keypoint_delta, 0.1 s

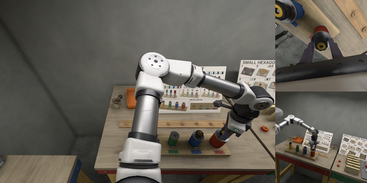R 393 504 284, 0 100 -1, 57 1 82, 42. Base. Head 0 41. Camera 633, 0 66 75, 100 0 0

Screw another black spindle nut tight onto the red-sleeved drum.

R500500500523500533478499467 B500500500 E500500
